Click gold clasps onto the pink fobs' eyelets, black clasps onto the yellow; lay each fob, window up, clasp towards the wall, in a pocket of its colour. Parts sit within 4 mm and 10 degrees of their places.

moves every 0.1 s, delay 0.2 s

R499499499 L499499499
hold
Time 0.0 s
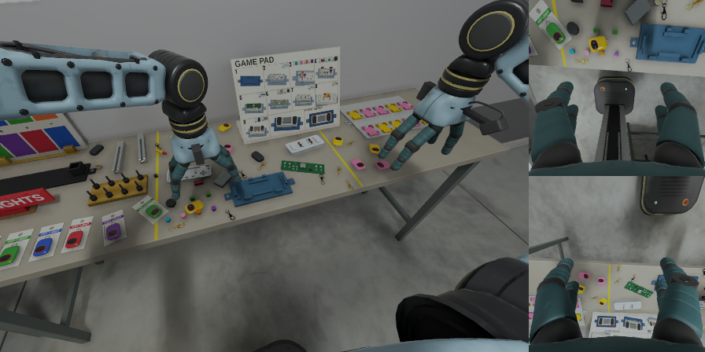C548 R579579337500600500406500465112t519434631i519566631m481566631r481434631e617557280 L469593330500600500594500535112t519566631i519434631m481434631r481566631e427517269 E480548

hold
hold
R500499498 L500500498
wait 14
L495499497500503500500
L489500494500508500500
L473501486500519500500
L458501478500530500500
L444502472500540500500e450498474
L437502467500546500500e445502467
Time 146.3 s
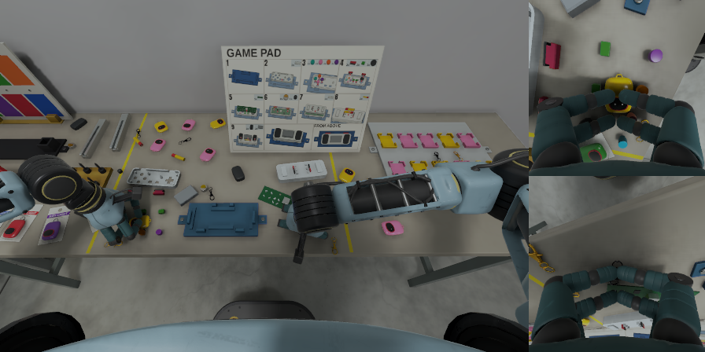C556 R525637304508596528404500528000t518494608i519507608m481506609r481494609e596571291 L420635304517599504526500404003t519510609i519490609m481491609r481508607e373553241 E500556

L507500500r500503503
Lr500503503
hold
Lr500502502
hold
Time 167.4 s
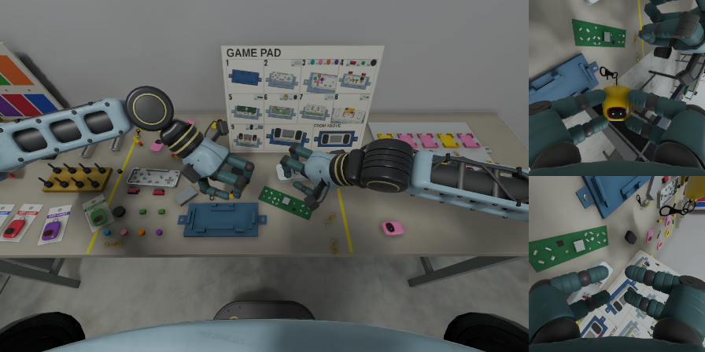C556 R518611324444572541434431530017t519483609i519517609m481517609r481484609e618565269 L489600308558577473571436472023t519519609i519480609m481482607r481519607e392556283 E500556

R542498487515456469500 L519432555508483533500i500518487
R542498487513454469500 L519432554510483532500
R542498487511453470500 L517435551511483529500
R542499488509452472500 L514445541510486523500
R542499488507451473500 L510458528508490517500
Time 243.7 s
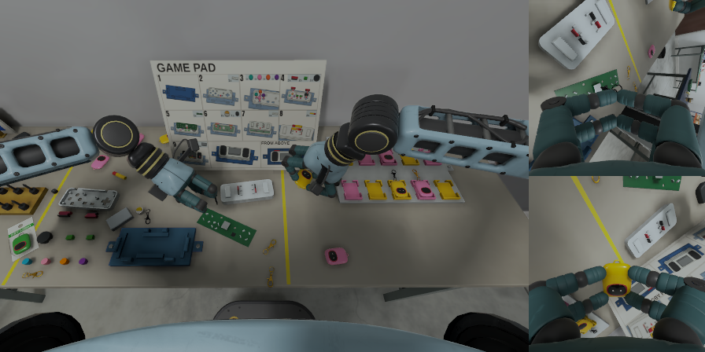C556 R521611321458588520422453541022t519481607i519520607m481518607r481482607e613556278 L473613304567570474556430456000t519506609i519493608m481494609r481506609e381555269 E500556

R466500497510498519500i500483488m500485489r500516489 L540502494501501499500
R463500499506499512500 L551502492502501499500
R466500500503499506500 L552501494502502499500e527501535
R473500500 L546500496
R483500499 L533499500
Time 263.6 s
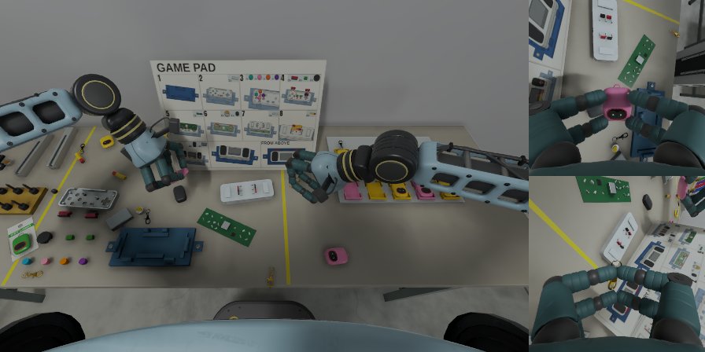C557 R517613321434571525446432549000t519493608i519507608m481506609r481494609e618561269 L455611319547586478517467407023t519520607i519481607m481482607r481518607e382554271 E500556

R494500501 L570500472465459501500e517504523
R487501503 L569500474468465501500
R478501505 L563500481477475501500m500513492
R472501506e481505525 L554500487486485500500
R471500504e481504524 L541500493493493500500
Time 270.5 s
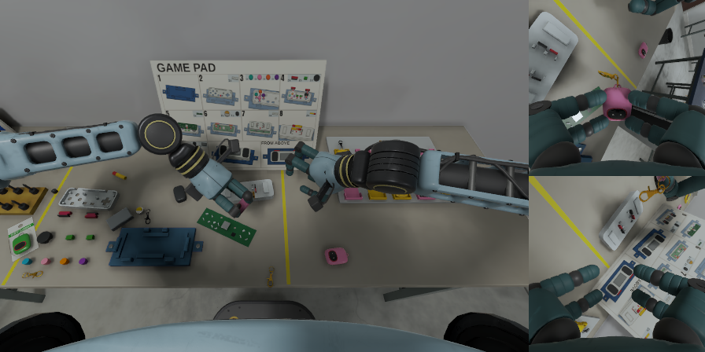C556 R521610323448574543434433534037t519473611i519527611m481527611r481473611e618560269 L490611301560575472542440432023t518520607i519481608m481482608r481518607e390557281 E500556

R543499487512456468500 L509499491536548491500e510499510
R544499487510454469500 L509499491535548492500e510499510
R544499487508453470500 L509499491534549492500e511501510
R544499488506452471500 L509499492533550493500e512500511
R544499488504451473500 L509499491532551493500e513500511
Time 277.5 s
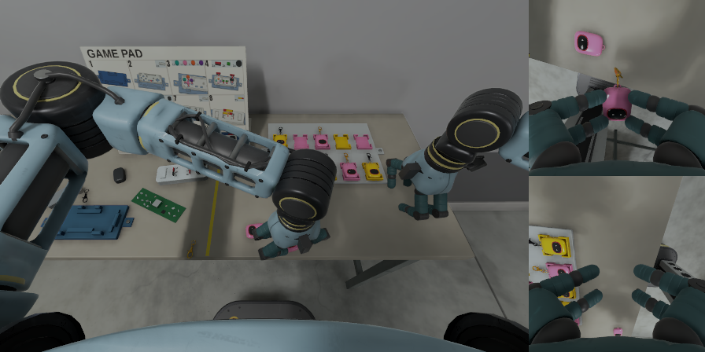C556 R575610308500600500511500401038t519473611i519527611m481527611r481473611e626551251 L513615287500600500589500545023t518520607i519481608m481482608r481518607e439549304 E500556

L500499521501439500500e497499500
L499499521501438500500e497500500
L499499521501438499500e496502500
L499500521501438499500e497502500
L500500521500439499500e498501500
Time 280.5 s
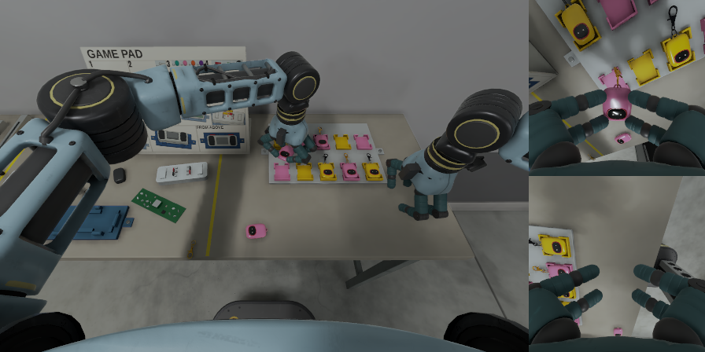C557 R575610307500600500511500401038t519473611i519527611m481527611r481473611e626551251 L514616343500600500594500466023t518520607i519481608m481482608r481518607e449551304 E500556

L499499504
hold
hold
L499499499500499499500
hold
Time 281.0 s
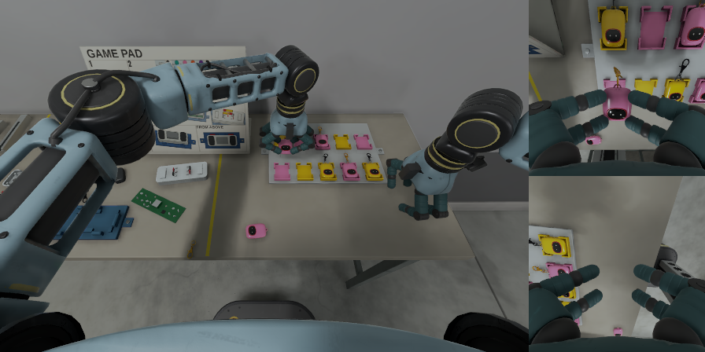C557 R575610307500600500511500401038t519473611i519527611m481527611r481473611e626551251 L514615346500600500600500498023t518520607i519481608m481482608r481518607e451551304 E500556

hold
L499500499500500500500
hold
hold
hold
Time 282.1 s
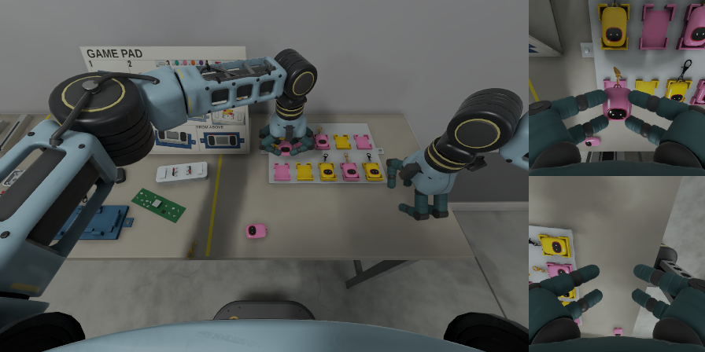C557 R575610307500600500511500401038t519473611i519527611m481527611r481473611e626551251 L514618346500600500600500499023t518520607i519481608m481482608r481518607e450552304 E500556

L497520492
L498515489
L499512487
L499511486
L499511488
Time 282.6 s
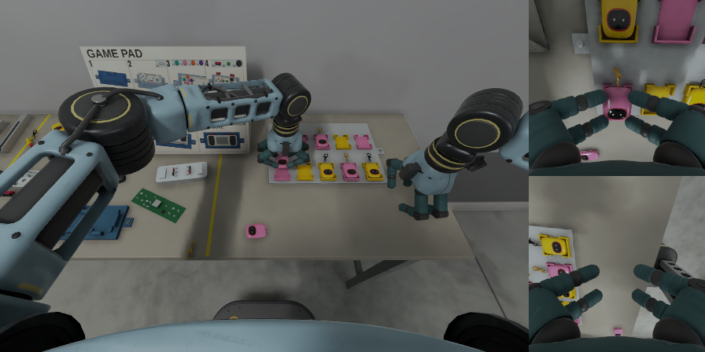C557 R575610307500600500511500401038t519473611i519527611m481527611r481473611e626551251 L513628343500600500600500500023t518520607i519481608m481482608r481518607e448557304 E500556

L499511492
L499509496e503501500
L499507497e504501500
L499504498
L499502499
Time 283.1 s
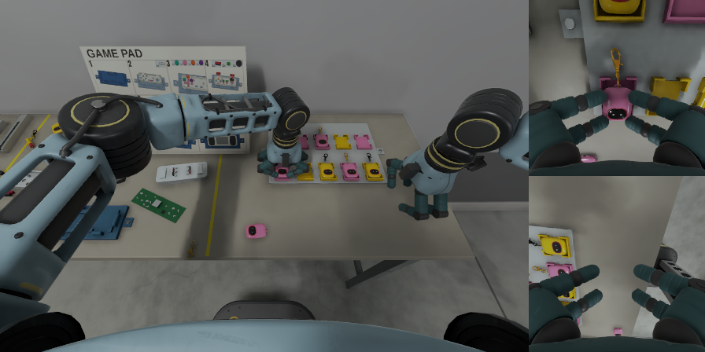C557 R575610307500600500511500401038t519473611i519527611m481527611r481473611e626551251 L512633339500600500600500500023t518520607i519481607m481482608r481518608e447558303 E500556

L499502499
hold
hold
L499500499
L499499499
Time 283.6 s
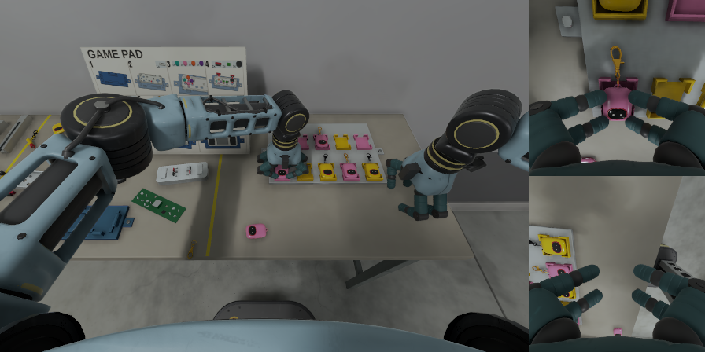C556 R575610308500600500511500401038t519473611i519527611m481527611r481473611e626551251 L513634339500600500600500500023t518520607i519481607m481482607r481518607e447559304 E500556

L499499500
L499499501
L499499502
L500500501
L500501501
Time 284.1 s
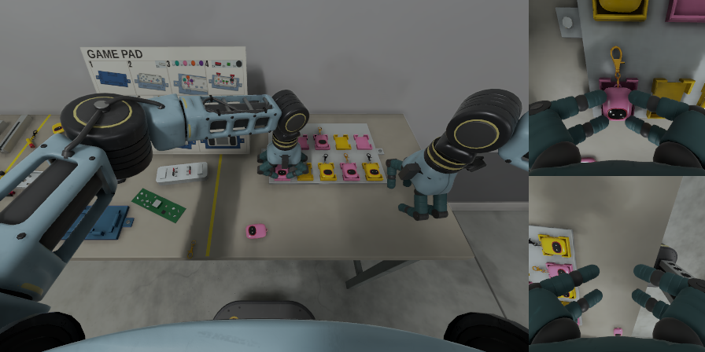C557 R575610308500600500511500401038t519473611i519527611m481527611r481473611e626551251 L512633340500600500600500500023t518520607i519481607m481482608r481518607e447559303 E500556

hold
L499501499
hold
hold
hold
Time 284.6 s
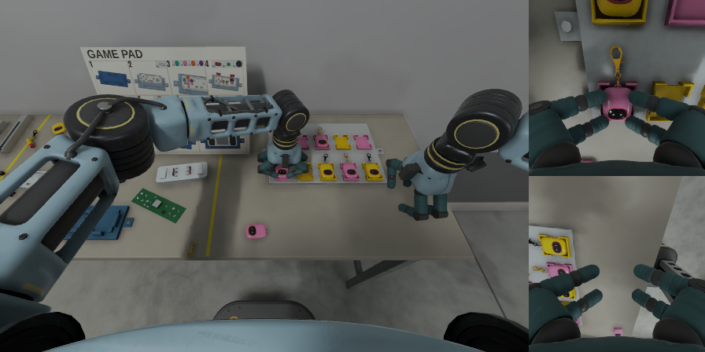C557 R575610307500600500511500401038t519473611i519527611m481527611r481473611e626551251 L513634340500600500600500500023t518520607i519481607m481482608r481518607e448559303 E500556

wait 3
L499499499t500495496i500509494m500507496r500493496
L499498499t500499500i500499500m500499500r500499500
Lt500502500i500498500m500498500r500502500
L499497499t500503501i500496500m500496500r500504500
L499497499t500505503i500495502m500493502r500506502
L499494499t500504502i500495502r500506502
R495499497 L499485499
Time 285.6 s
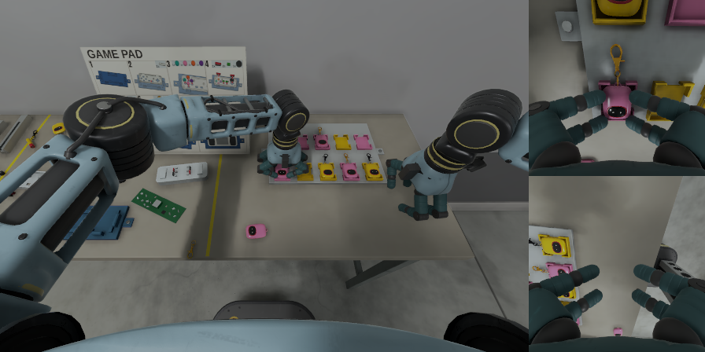C557 R575610307500600500511500401038t519473611i519527611m481527611r481473611e626551251 L513634340500600500600500500026t518521607i519480607m481481608r481520608e448559303 E500556

R488499494 L497476497i500498501
R470499488 L490468490t500501501i500499501r500501501
R453500482 L481465481499501501500t500495500i500505500m500504500r500495500
R437500476 L467472468497502501500t500496500i500505500r500496500e458481500
R429499473 L454482456495503501500t500492499m500504499r500497499
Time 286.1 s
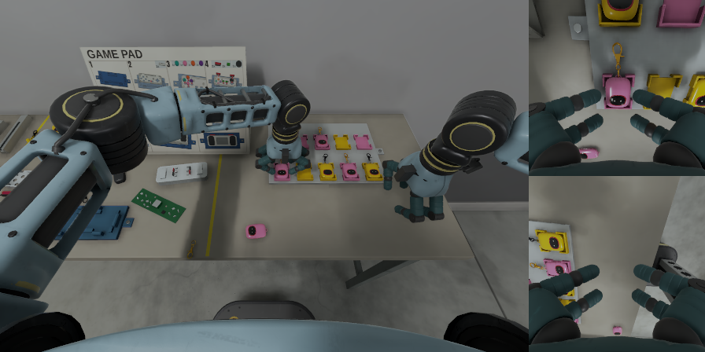C557 R571610306500600500511500401038t519473611i519527611m481527611r481473611e625551252 L511627339500600500600500500034t518525610i519475609m481475610r481525610e445556304 E500556

R424499473 L446492447494503501500i500505499m500505499r500494499
R422499473e456499568 L442497442493503501500t500498499i500502499m500502499r500497499e438493485
R422500470e447498568 L441499441493503501500t500495496i500509495m500509495r500490495e439494480
R424501467499499501500 L441500441493504501500t500498499i500503499m500503499r500497499
R428505467 L441500441493504501500t500494497i500508496m500508496r500493496
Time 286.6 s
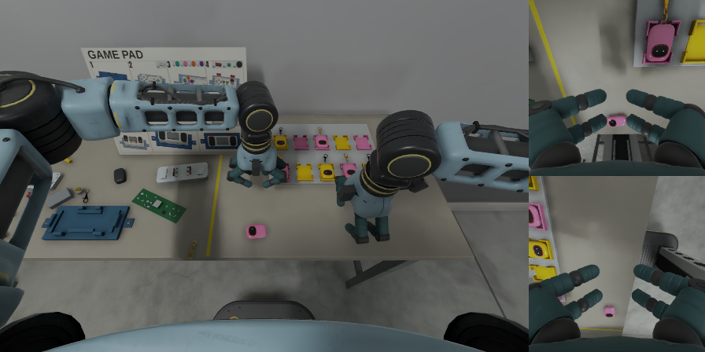C557 R539610295501600500511500401038t519473611i519527611m481527611r481473611e610551281 L492619319499600495600500496020t518518609i519481609m481481609r481519609e417549300 E500556

R434511470 L441501441493504501500t500500501i500500501m500500501r500499501
R450518478 L443505442493503500500t500502502i500498502m500499502r500502502
R467522485 L448510446494503501500i500496503m500497503
R483518492 L461517457495502501500
R494512497 L475521471496502501500
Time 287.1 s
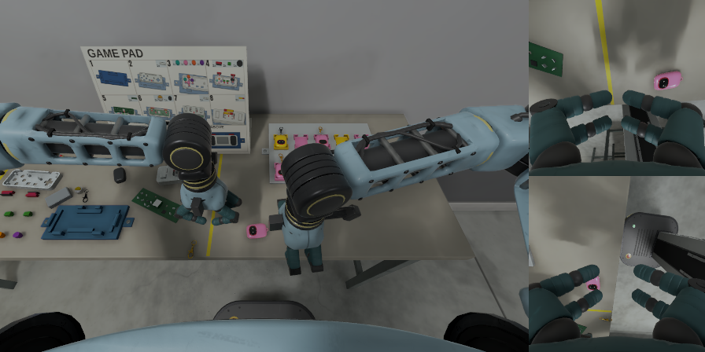C557 R514613284501600499512499401038t519473611i519527611m481527611r481473611e588552298 L469619297499599488600500491012t518515608i519486607m481486607r481514607e397549288 E500556

L487518484
L495512493
L498506497
R500500499
hold
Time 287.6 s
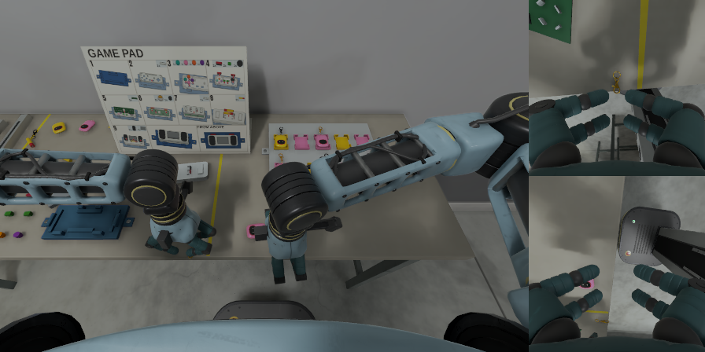C556 R510619282500600499512499401038t519473611i519527611m481527611r481473611e583556300 L458626286498599483599500489017t518516609i519484609m481484609r481516609e387553278 E500556

hold
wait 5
R502500499 L502499500
hold
hold
L501500499
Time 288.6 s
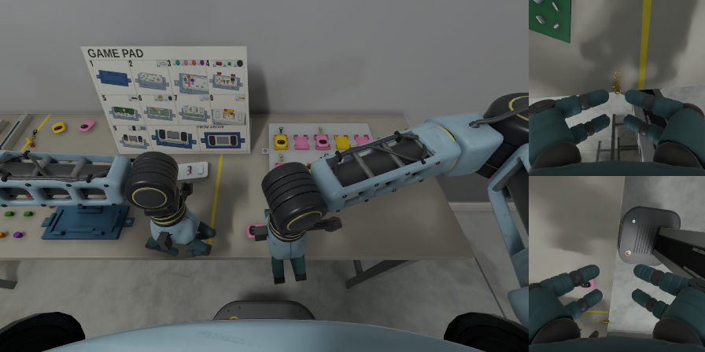C556 R510619282500600499512499401038t519473611i519527611m481527611r481473611e584556300 L458627286498598483599500489017t518516609i519484609m481484609r481516609e388553278 E500556

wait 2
L501501498
L500505498500501500500e502499502
L500512497500503500500
L499519497500503500500
L500522497
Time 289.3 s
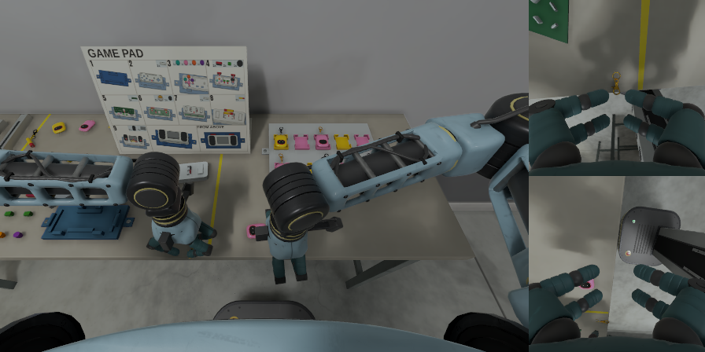C557 R510619282500600499512499401038t519473611i519527611m481527611r481473611e584556300 L458628285498598483599500488017t518516609i519484609m481484609r481516609e388553278 E500556

L500522498500501500500
L500516499
L500509500
hold
L500502499
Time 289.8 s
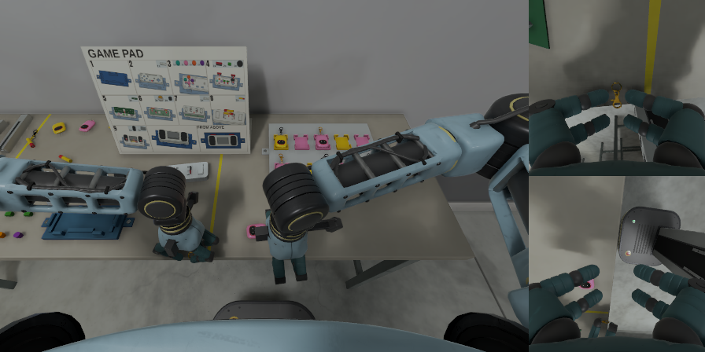C557 R510619282500600499512499401038t519473611i519527611m481527611r481473611e584556300 L458636285498598482599500486017t518516609i519484609m481484609r481516609e389556280 E500556

hold
Lt500496501i500504501m500505500r500495500
hold
Lt500496501i500504501
Lt500496501i500504501m500505500r500495500
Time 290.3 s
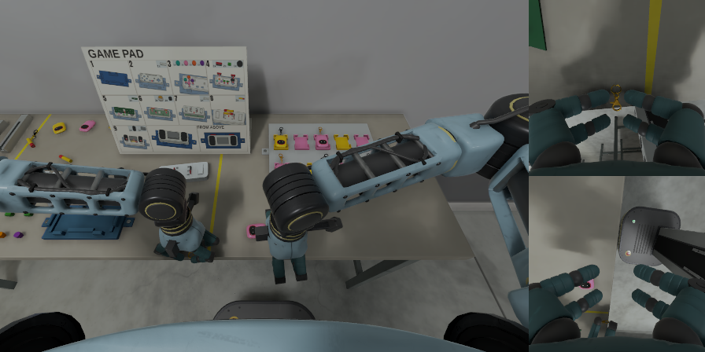C556 R510619282500600499512499401038t519473611i519527611m481527611r481473611e584556300 L458637285498599483599500485011t518513608i519486608m481487609r481514609e389557280 E500556

Lt500496501i500504501m500505500r500495500
Lt500496501i500504501m500505500
Lt500496501i500504501m500505500r500495500
Lt500496501i500504501m500504500r500496500
Lt500500501i500499501m500501500r500499500
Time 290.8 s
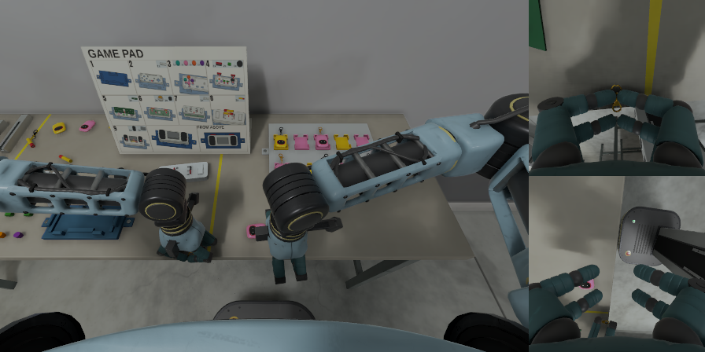C556 R510619282500600499512499401038t519473611i519527611m481527611r481473611e584556300 L458637285498599483599500485000t518507608i519492608m481492609r481508609e389557280 E500556

Lt500499499i500502499m500502498r500498498
Lt500499498i500503498
Lt500498498m500504497r500497497
Lr500497498
Lm500503498
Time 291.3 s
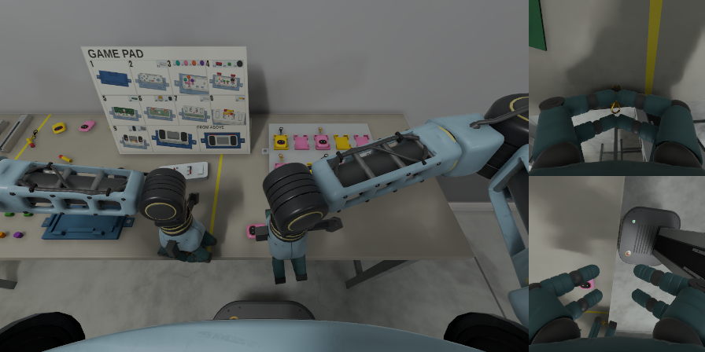C556 R510619282500600499512499401038t519473611i519527611m481527611r481473611e584556300 L458637285498599483599500486000t518507608i519492608m481494609r481507609e389557280 E500556

hold
hold
L500498499
L500492499
L501479499
L502465501500501498500
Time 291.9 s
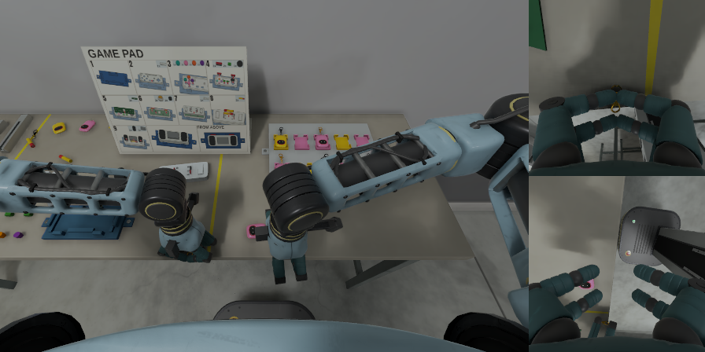C556 R510619282500600499512499401038t519473611i519527611m481527611r481473611e584556300 L458637285498598483599500486000t518506608i519492608m481494609r481507609e389557280 E500556

L505453506499504492500
L509449511498507485500
L514454518498510476500
Re500500500 L517464522498512470500e485494477
L519478526500513465500
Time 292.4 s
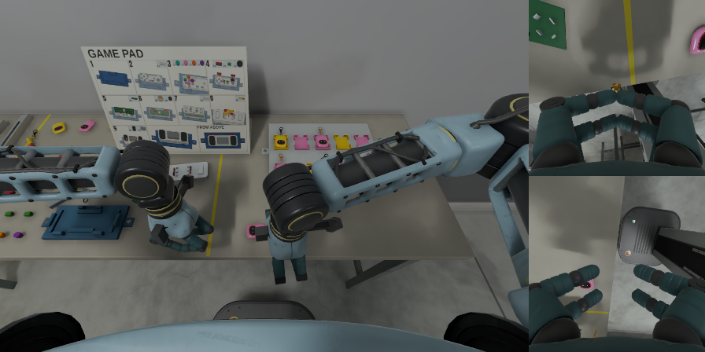C556 R510619282500600499512499401038t519473611i519527611m481527611r481473611e584556300 L460620288508598482597489481000t518506608i519492608m481494609r481507609e385552276 E500556

L520489528501513464500
L520496528503512464500
L519500526504511465500
L515501521504508471500
L511501516504506478500
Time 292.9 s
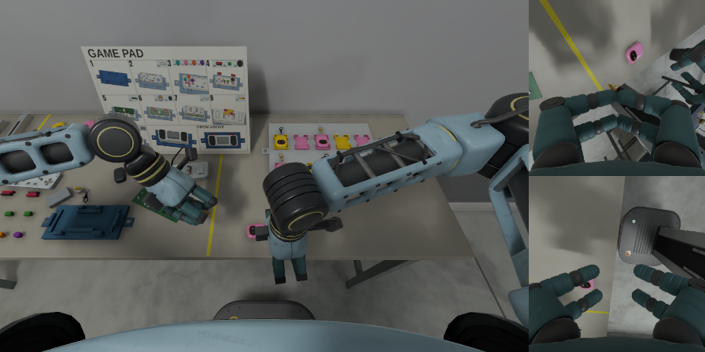C556 R510619282500600499512499401038t519473611i519527611m481527611r481473611e584556300 L469613298549584476575445463000t518506608i519492608m481494609r481507609e381552268 E500556

L507501509503503487500
L504500504
hold
hold
hold
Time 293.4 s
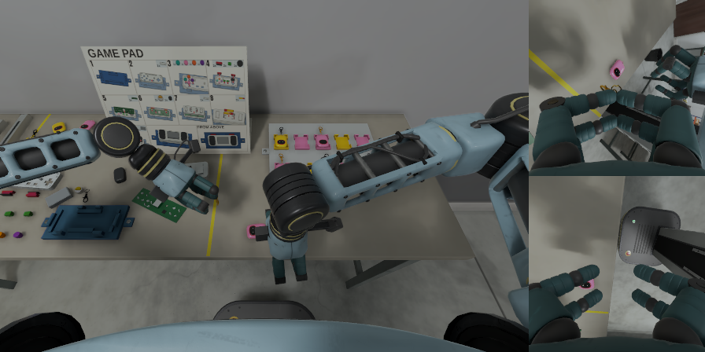C557 R510619282500600499512499401038t519473611i519527611m481527611r481473611e584556300 L473613304567570474557430456000t518506608i519492608m481494609r481507609e381557268 E500556

B503503500
B512512499
B523523498
B530531497
B530531497
B524525498
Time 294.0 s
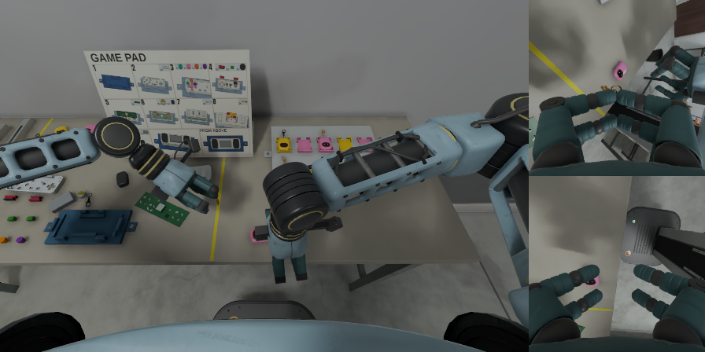C556 R509619283499600500512500401038t519473611i519527611m481527611r481473611e582556301 L473612305566571475557431456000t518506608i519492608m481494609r481507609e379557270 E500556

B514514499
hold
hold
hold
hold
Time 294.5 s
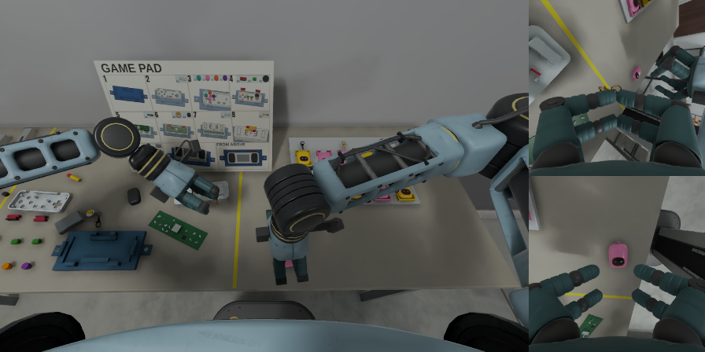C557 R511619281500600499512499401038t519473611i519527611m481527611r481473611e586555298 L474613303567570475557430456000t518506608i519492608m481494609r481507609e382557267 E500556

hold
hold
hold
hold
hold
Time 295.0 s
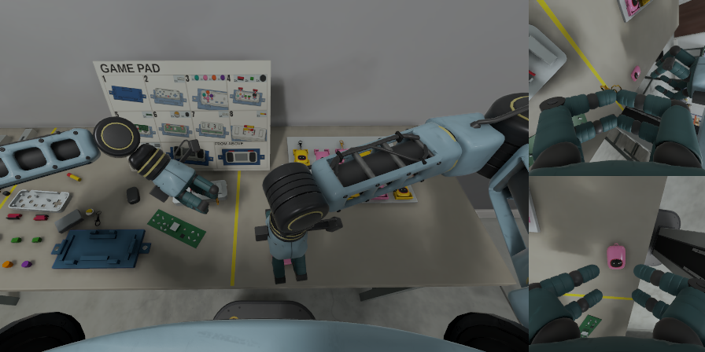C557 R510619282500600499512499401038t519473611i519527611m481527611r481473611e584556299 L473613304567570475557430456000t518506608i519492608m481494609r481507609e381557268 E500556

hold
R501502499
R502506499
R503514499500499500500
R504523500
R503530500
